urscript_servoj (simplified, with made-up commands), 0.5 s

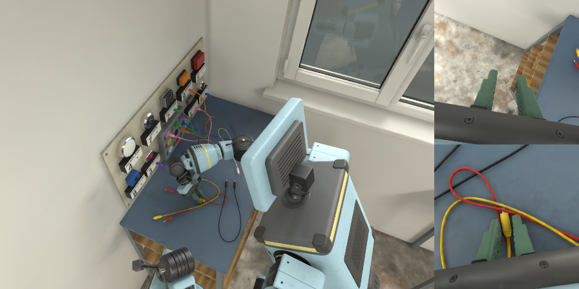R joints 117 2 -88 48 113 -108 -124, 521 -18 19, -58 6 -81, 9 100 1, 18. L joints 131 72 -52 114 90 -115 48, 450 416 293, 41 9 -91, 18 -98 -1, 28. Torso joints 311. Base. Camera 177 586 1279, 25 -57 -78, -91 -42 1
right: servoj([2.0359, 0.0297, -1.5378, 0.8440, 1.9756, -1.8916, -2.1699])
right: rq_move(213)
left: servoj([2.2827, 1.2629, -0.9096, 1.9944, 1.5763, -2.0076, 0.8454])
left: rq_move(190)
set_torso([0.311])
set_base([0.000, 0.000, 0.0000])

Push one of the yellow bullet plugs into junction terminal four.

right: servoj([2.0352, 0.0364, -1.5368, 0.8586, 1.9723, -1.8818, -2.1661])
right: rq_move(255)
left: servoj([2.2826, 1.2629, -0.9096, 1.9932, 1.5760, -2.0075, 0.8444])
set_base([0.000, 0.000, 0.0002])
